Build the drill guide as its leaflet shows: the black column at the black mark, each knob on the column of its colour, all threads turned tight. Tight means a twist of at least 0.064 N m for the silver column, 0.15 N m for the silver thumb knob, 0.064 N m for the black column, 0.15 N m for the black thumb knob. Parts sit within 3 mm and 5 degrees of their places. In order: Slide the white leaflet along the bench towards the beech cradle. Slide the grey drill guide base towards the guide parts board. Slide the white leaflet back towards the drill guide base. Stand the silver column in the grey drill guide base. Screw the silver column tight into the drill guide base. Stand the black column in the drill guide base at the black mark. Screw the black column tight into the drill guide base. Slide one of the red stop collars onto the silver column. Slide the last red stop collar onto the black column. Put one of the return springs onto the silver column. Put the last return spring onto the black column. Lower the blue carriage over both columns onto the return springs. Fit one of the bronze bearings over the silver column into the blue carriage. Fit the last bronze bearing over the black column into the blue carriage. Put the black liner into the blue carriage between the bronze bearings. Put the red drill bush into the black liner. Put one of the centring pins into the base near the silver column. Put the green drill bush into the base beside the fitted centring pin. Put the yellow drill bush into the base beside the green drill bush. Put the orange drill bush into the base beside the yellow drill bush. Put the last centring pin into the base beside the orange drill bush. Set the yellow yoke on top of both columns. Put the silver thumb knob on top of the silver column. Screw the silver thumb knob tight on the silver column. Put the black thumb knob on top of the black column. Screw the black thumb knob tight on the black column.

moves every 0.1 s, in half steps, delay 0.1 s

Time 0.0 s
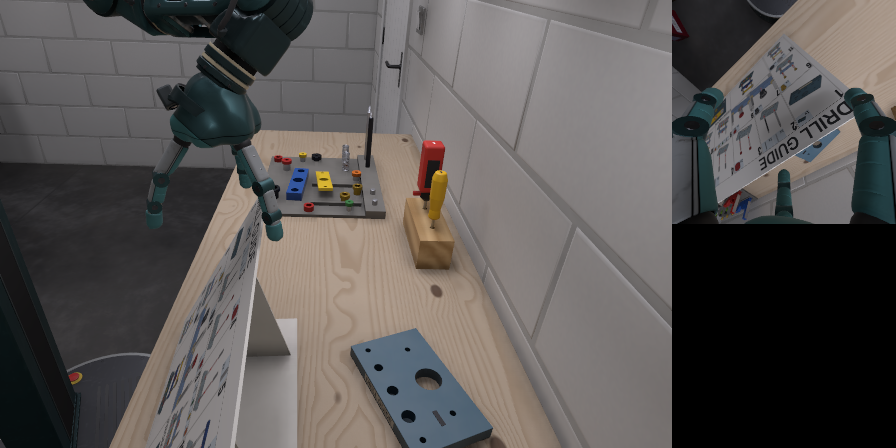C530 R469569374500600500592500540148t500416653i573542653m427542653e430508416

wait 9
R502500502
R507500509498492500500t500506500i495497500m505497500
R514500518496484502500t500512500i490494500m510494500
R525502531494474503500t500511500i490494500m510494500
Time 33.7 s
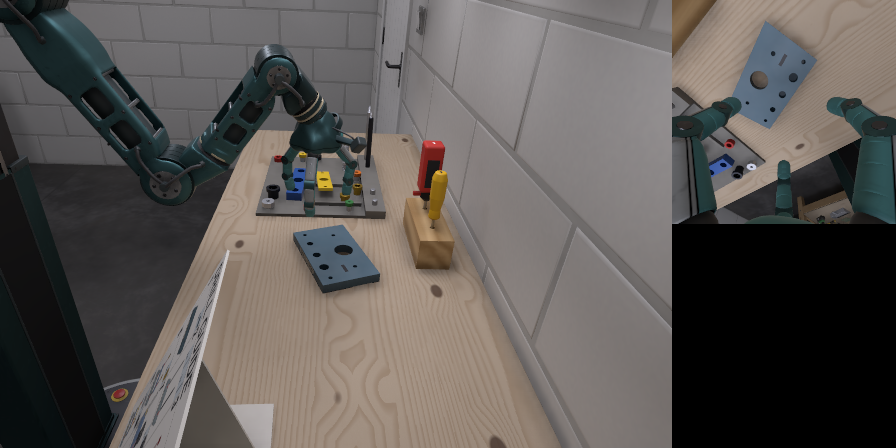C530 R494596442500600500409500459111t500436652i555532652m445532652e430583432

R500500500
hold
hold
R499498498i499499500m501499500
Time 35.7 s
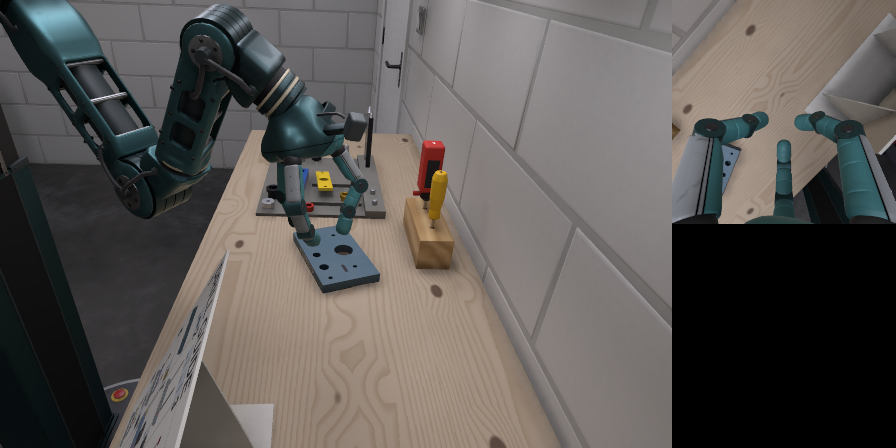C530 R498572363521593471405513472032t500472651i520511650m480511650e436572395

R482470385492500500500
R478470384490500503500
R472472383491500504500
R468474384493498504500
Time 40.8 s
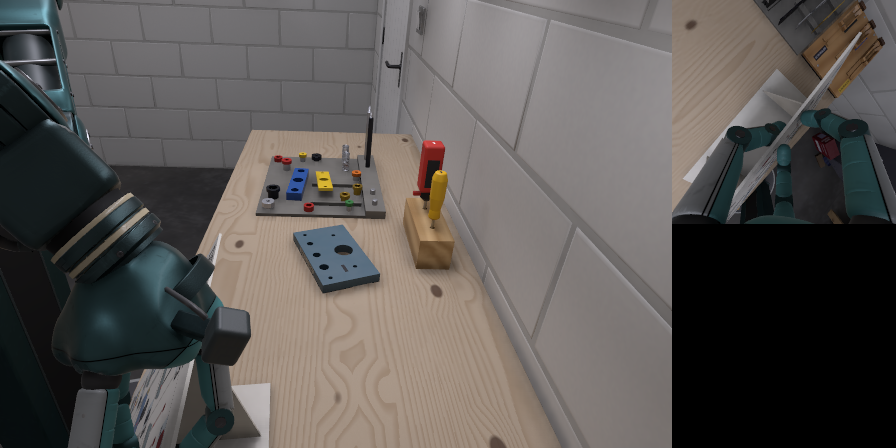C530 R477577296509590457406494467029t500495651i526515652m472516652e425555367

R511500596t500514493
R510500594t500516491
R510500586502500499500
R510500576
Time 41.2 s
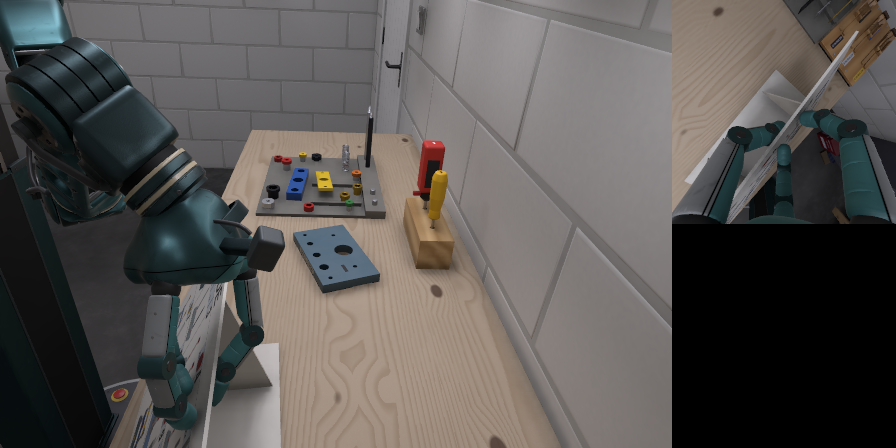C530 R479577316509590457406494467028t500496651i526515653m472516653e427566377

R507502558
R504502538t500506495
R503500518t500508493
R502500506t500510491
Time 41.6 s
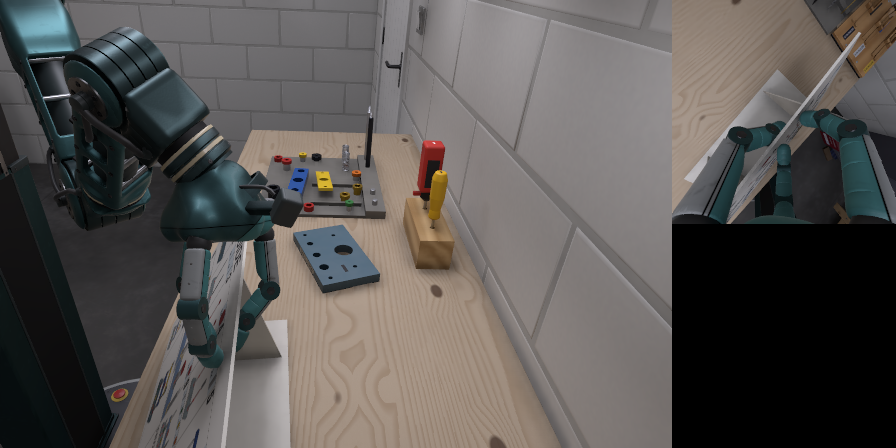C530 R480577327509590457406493467028t500495651i526515653m472516653e428569382

Rt500513490
Rt500516489
Rt500513492m502499500
Rt500504498m501500500
Rt500499500m499500500
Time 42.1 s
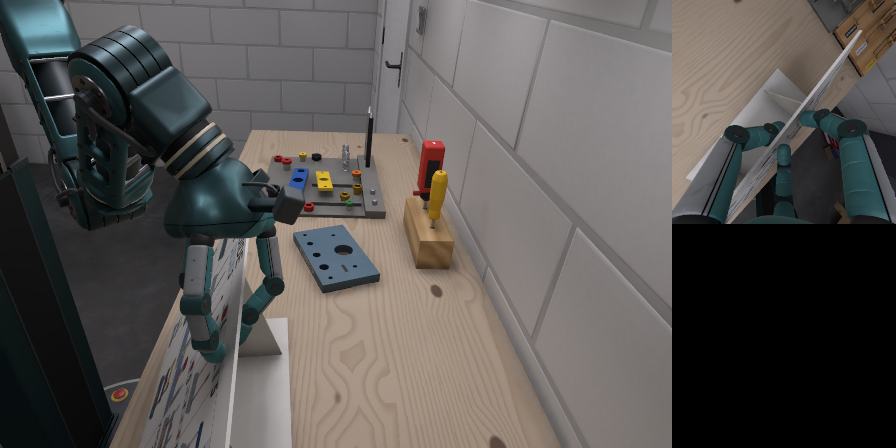C530 R480577327508590458406493467029t500494650i526515653m472516652e428569382

Rt500498500i501501500m499501500
Rt500498500i502501500m498501500
Rt500498500i503502500m497502500
Rt500492500i506503500m495503500
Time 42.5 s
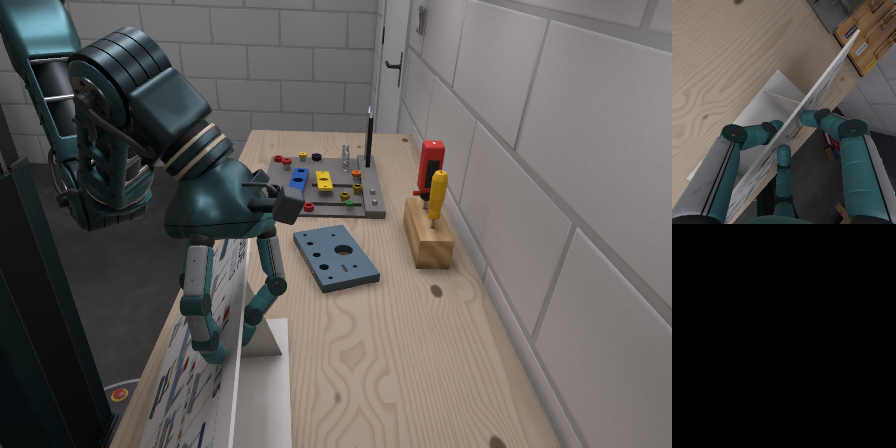C530 R480577327509590458406494467033t500491650i527516653m471517652e427569382

Rt500478501i509505500m492505500
Rt500475501i506503500m494503500
Rt500483501i502501500m498501500
Rt500494501i498499500m501499500
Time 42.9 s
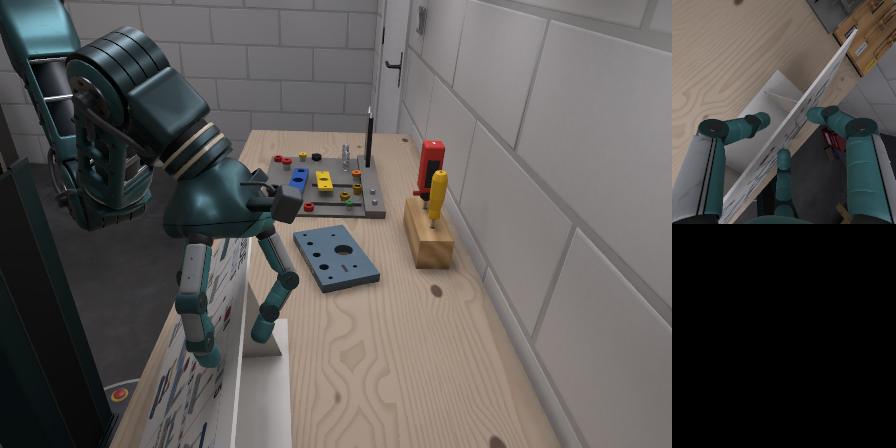C530 R480577327509590458406494467060t500467652i535520653m464521652e427569382

Ri497498500m503498500
Ri496498500m504498500
Ri496498500m504498500
Rm504498500
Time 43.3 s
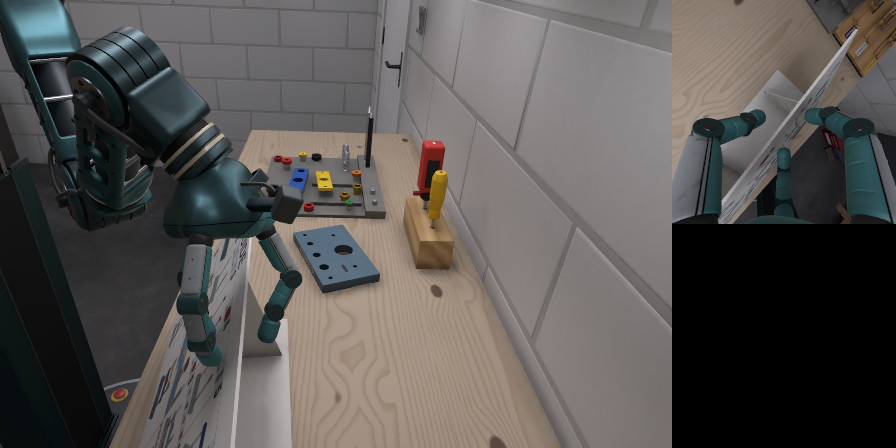C530 R480577327509590458406494467054t500466652i531518653m468519652e427569382

R500498500m504498500
R500496500
R500490500
R500484500
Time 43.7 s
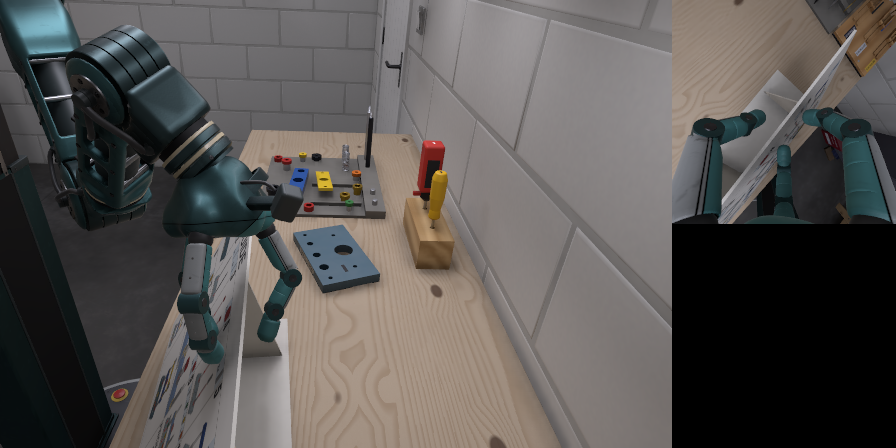C530 R480576327509590458406494467051t500466652i529517653m471517652e428569382

R500478500
R500478500
R500486500
hold
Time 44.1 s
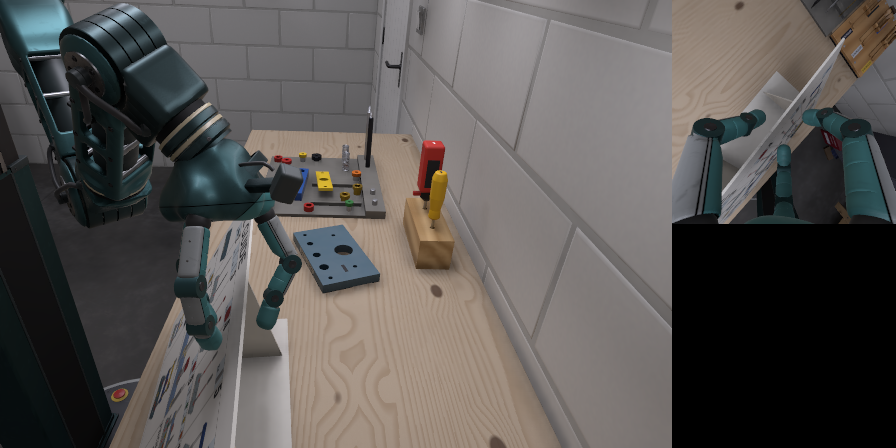C530 R480572327509590458406494467050t500466652i529517653m471517652e429567380

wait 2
R501496502
R501484502e500486500
R500468500e500468500
R500454500e499456498
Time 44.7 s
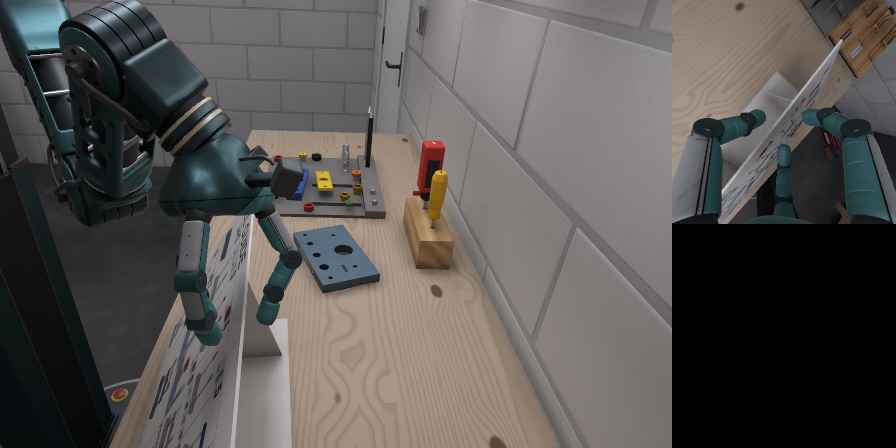C530 R480569327509590458406494467050t500466652i529517653m471517652e429563380

R498446501e503452495
R500450500e501456498
R500458500e500460500
R500464500e499462502
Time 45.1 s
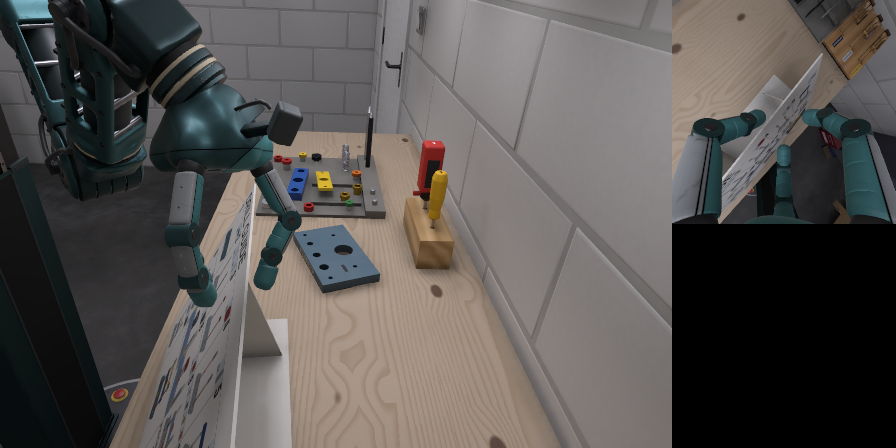C530 R480560327509590458406494467050t500466652i529517653m471517652e430556380

R500462500e499462502
R500460500e498460501
R500468500e497464505
R500484500e495480505
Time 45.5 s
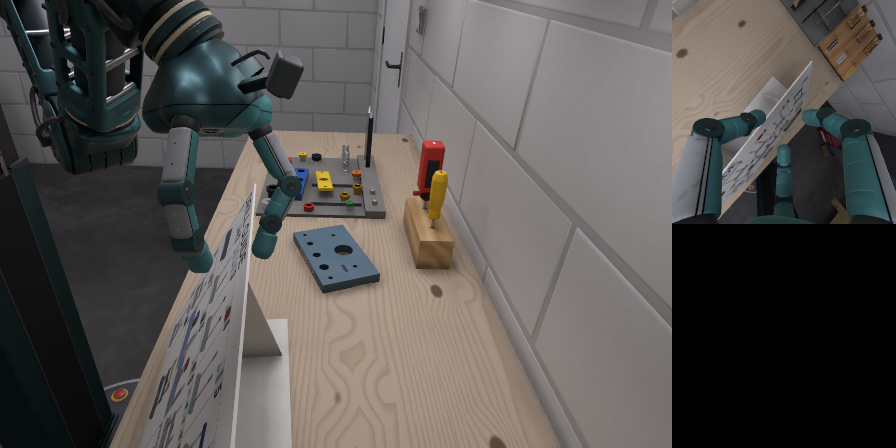C530 R480550327509590458406494467050t500466652i529517653m471517652e429545380

hold
hold
hold
hold
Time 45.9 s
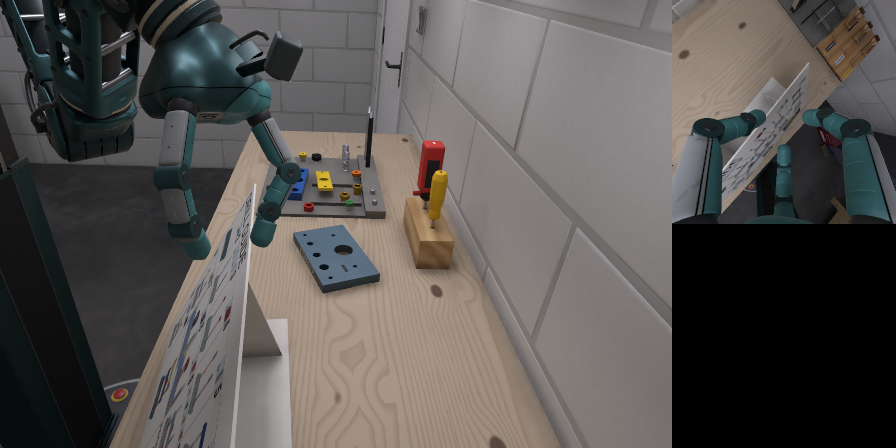C530 R480549327509590458406494467050t500466652i529517653m471517652e429544380

R503502503492494502500t500498500i501501500m498501500
R508504506483486506500t500495500i504502500m495503500
R515510511470474512500
R522512515458466515500m497502500
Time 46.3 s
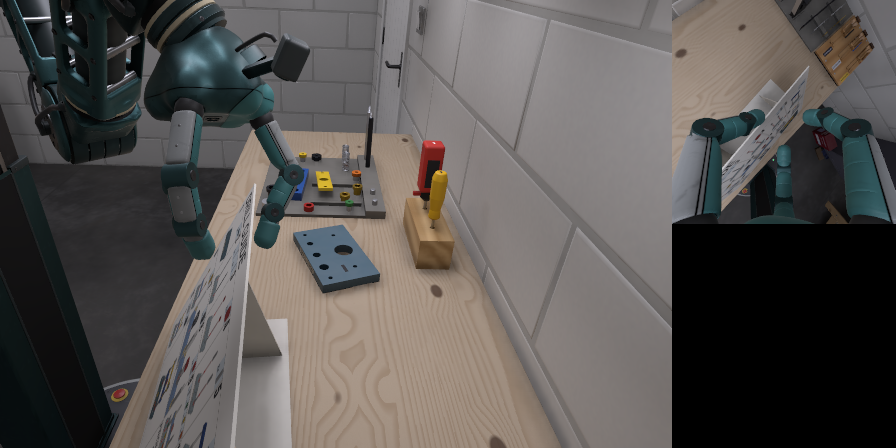C530 R481550327510586451409488461056t500463652i531518653m469518652e429547384

R528512522451458519500
R532508527448454522500
R533504533448452524500
R536500536449450526500
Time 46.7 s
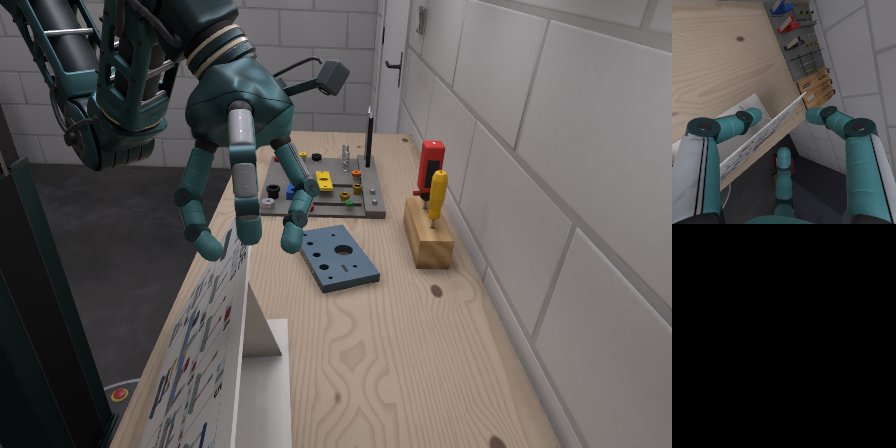C530 R487552331517569429425462446060t500462652i533519653m467519652e429552393

R540496541449448526500
R542494549449448526500
R541492555451448527500
R543492561452448529500
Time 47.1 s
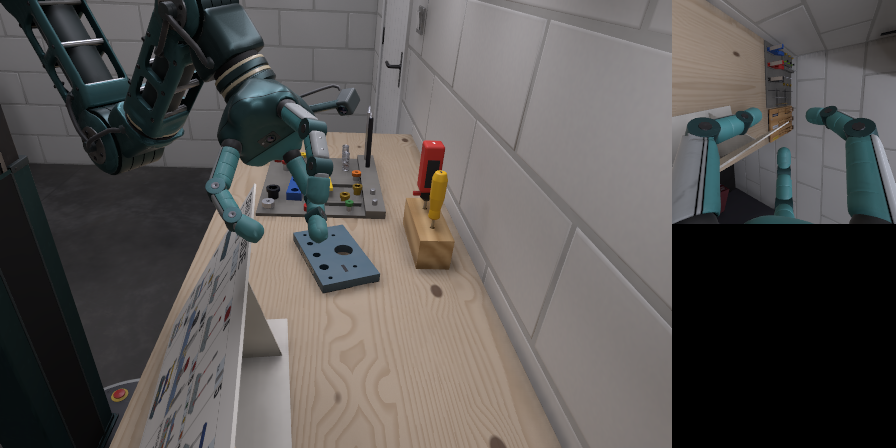C530 R497550341539540417462425445060t500462652i533519653m467519652e427559406

R544492567452446529500
R543494571454446529500
R542498576454446531500
R542500580454446531500
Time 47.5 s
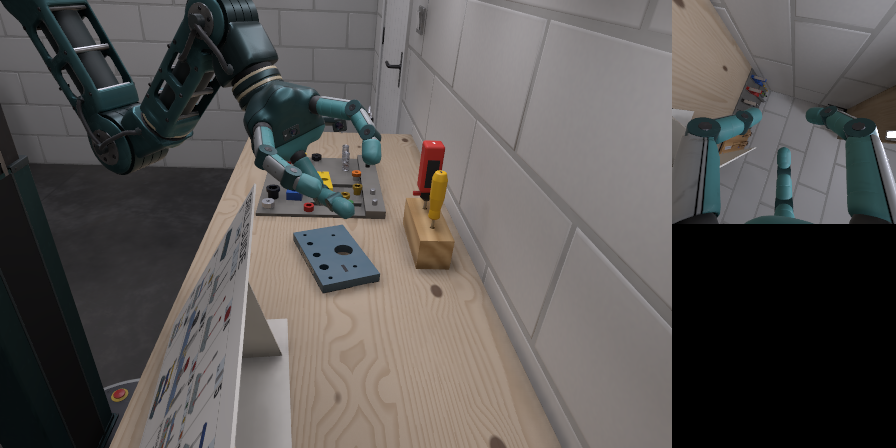C530 R506548354561525425495407464060t500462652i533519653m467519652e425562412

R539502585456446530500
R535508588457446532500
R534510590457446532500
R530514591457446532500
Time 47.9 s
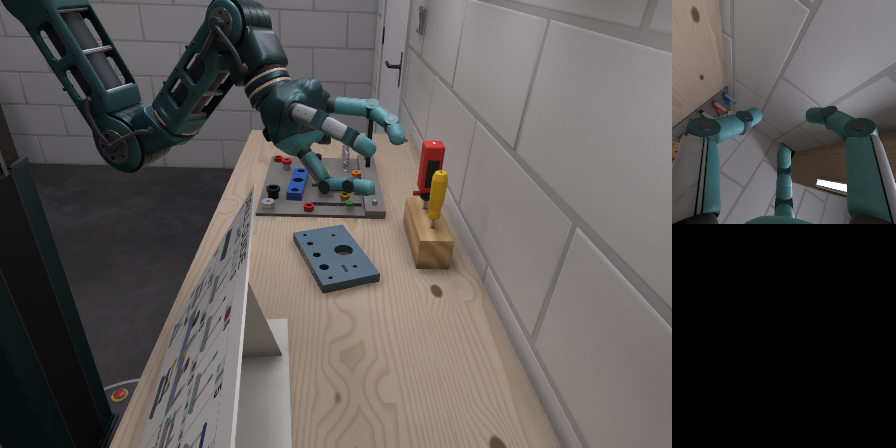C530 R516549375584521451528404507060t500462652i533519653m467519652e424564419

R524518591457446532500
R520520592457446534500
R517522589457446534500
R513524590457446534500
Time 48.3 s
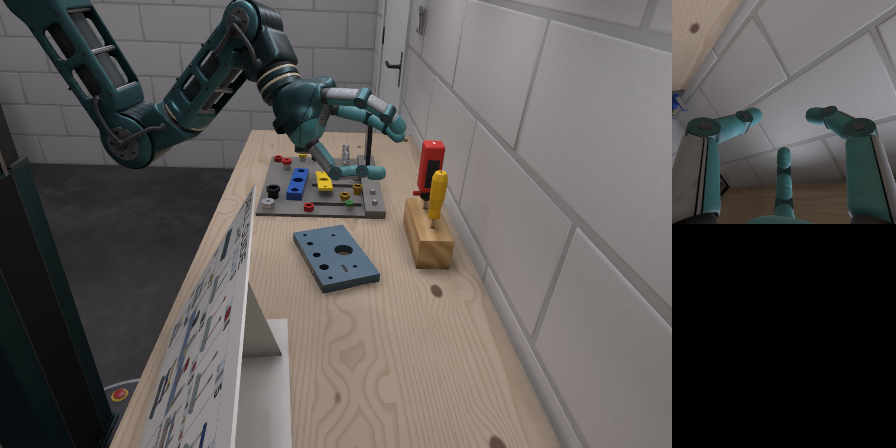C530 R521553394592529475538419544060t500462652i533519653m467519652e424564423

R508526587460446535500
R504526586458446536500
R498526581458446536500
R494524578458446536500
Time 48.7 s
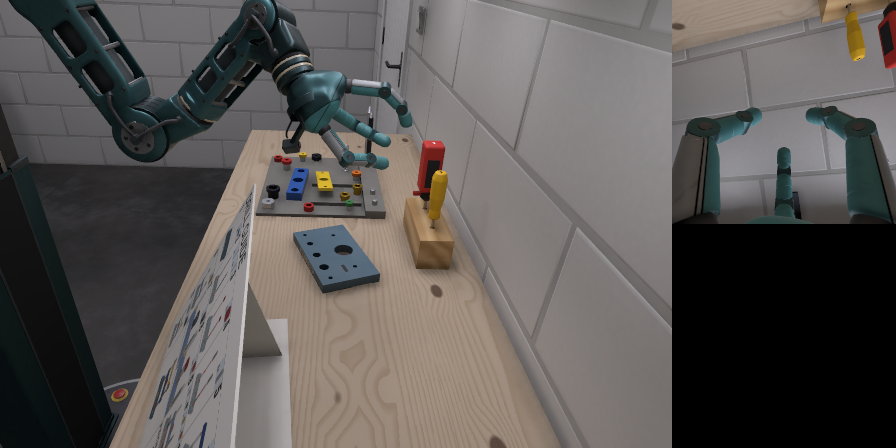C530 R522560416585553502527453584060t500462652i533519653m467519652e427563430

R490522573458446536500
R489520569458446536500
R488514565458448536500
R485510562458448536500
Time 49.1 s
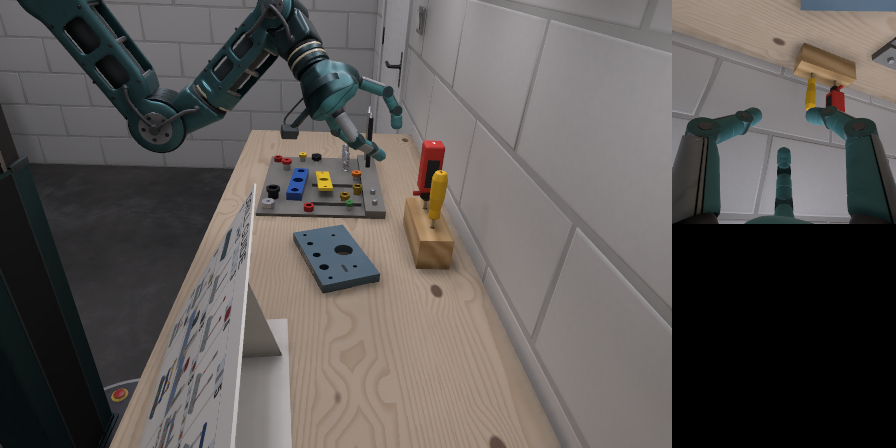C530 R520565432564576512498487599060t500462652i533519653m467519652e432560436

R484504558458448536500
R483498554458448536500
R483490552458448536500
R484482550458446536500
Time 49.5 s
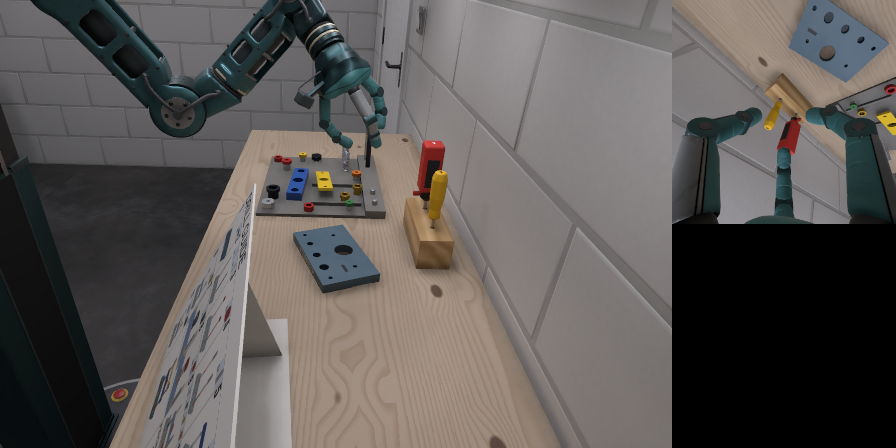C530 R516566442541591506465510593060t500462652i533519653m467519652e436556442

R485470547457446534500
R489464544457448534500
R490460540459452531500
R493458535464458528500
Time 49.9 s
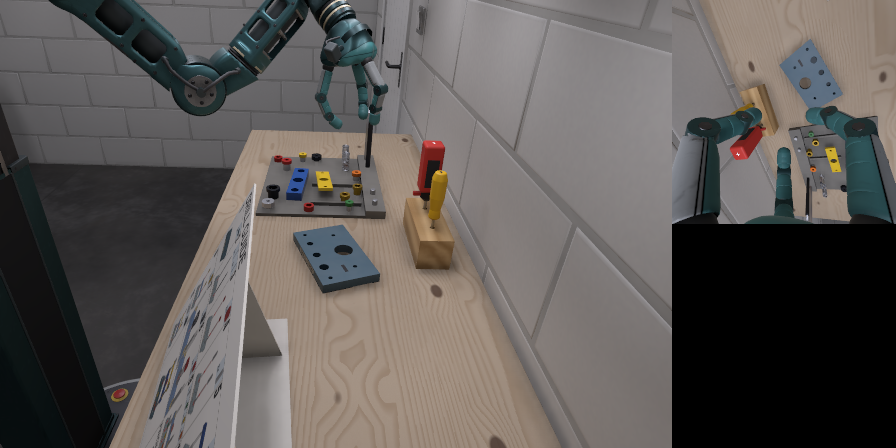C530 R512560452517598486428522566060t500462652i533519653m467519652e442549452

R496466526474470519500
R498478517483480513500
R498490507491490506500
hold
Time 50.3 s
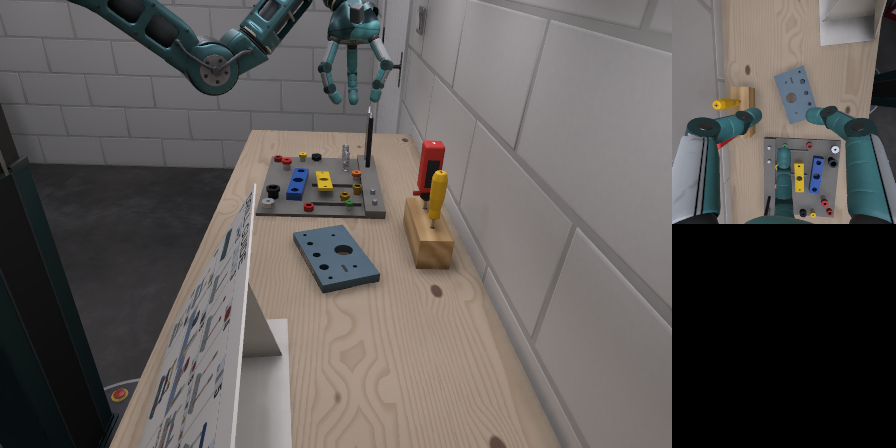C530 R511553458507594468411520541060t500462652i533519653m467519652e445543459

hold
hold
hold
hold
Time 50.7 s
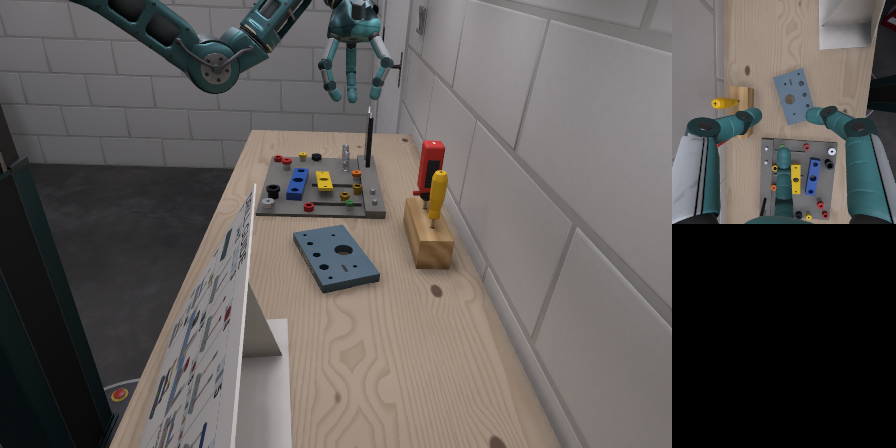C530 R511553458507594468411520541060t500462652i533519653m467519652e445543459

hold
R500500500 B500500498
B498500492
B497500484
B495500475
B494500468
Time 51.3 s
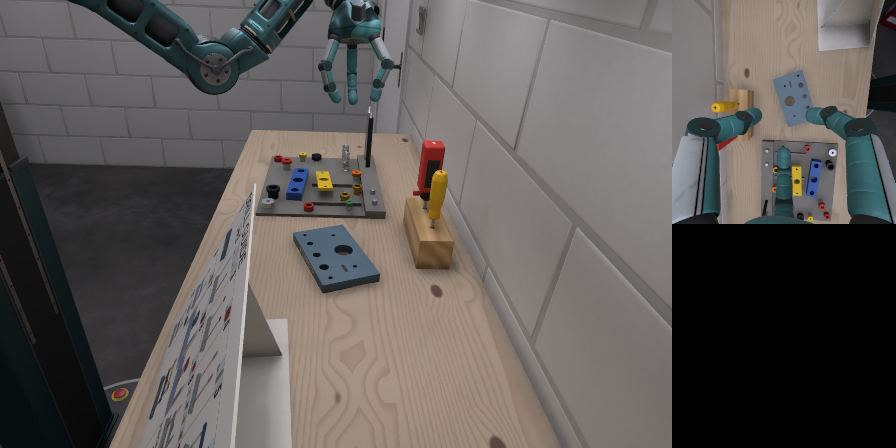C530 R511553454506594468412520543060t500462652i533519653m467519652e445543456

B492500460
R499500496 B491500453
B489501446
B488501440
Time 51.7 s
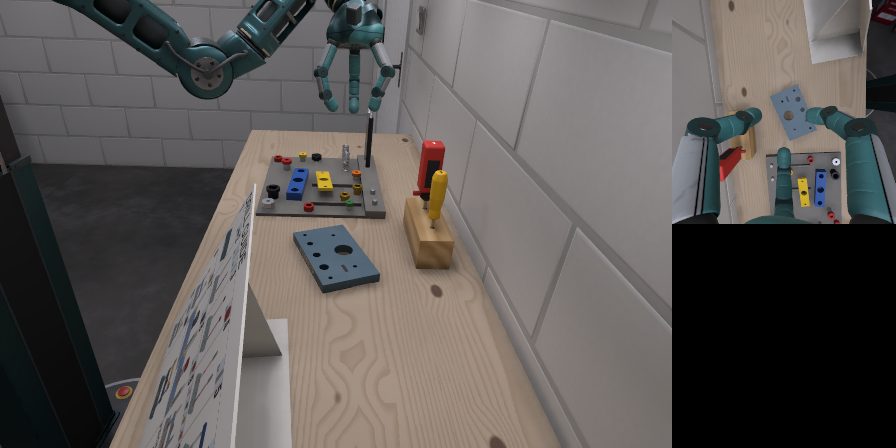C530 R510553438502594467417520552060t500462652i533519653m467519652e445543449

R499498498 B487501434
B486501429
B485501425
B484501421
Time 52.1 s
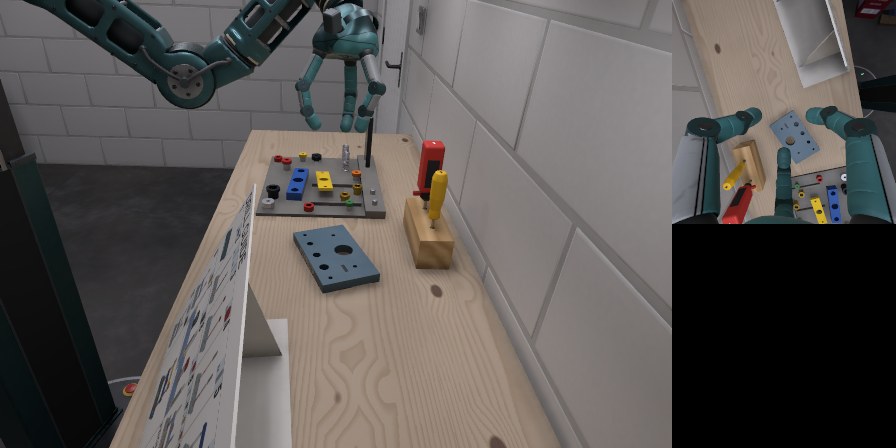C530 R502553407495594467431520569060t500462652i533519653m467519652e441543429

B483501418
B483501416
B483501415
R500500500 B483501415
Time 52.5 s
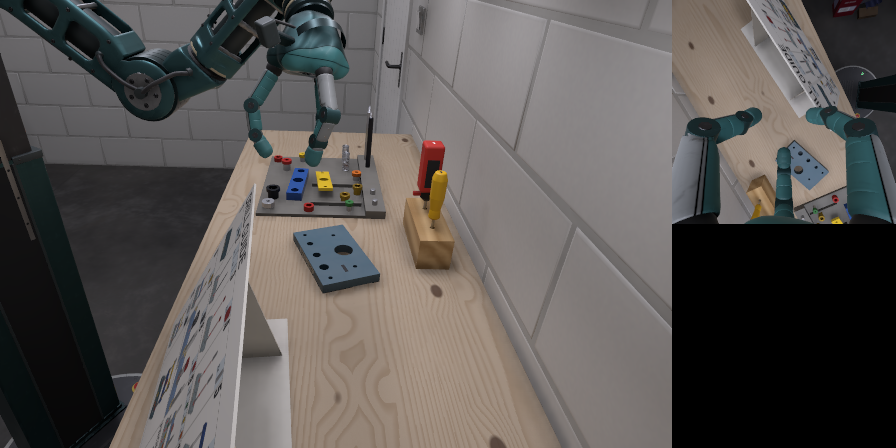C530 R486553376487594470449520584060t500462652i533519653m467519652e431543412

B483502415
B484502416
B484502420
B485501424
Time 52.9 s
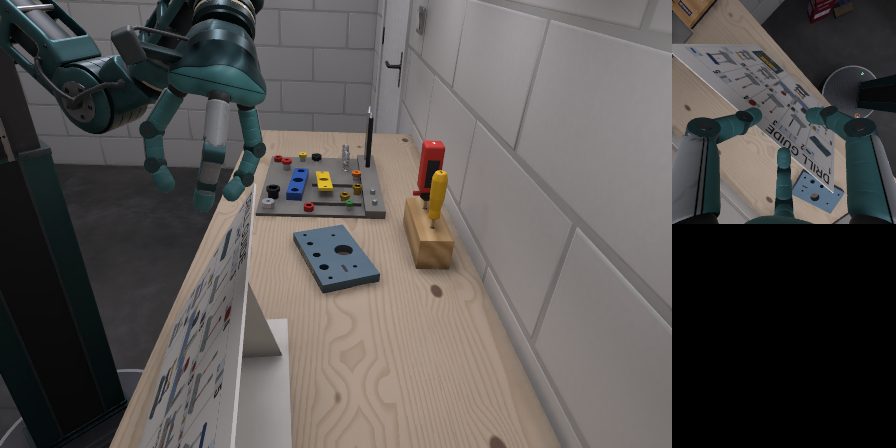C530 R462553349480594474472520594060t500462652i533519653m467519652e419543398

B485501427
B486501431
B487501437
B489501444
